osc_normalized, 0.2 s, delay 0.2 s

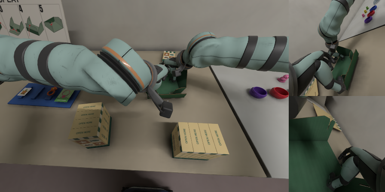R 658 -72 2, 3 6 -100, 86 51 6, 30, tips 13 10 91, 13 68 91, 6 37 63. L 520 -28 78, 20 -11 -97, -85 47 -23, 28, tips 10 -12 90, 13 -69 91, 5 -37 62. Base. Head 3 29. Camera 295 4 327, 61 4 -79, 4 -100 -2

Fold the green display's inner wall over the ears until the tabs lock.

[0.000, 0.000, 0.000, 0.000, 0.000, 0.000, 0.16, 0.000, 0.000, 0.000, 0.000, 0.000, 0.000, 0.000, 0.000, 0.000, -0.080, 0.026, 0.043, -0.010, -0.021, 0.040, 0.26, 0.007, 0.004, 0.000, 0.000, 0.000, 0.000, 0.000, 0.000, 0.000, 0.000, 0.000, 0.000, 0.000, 0.000]
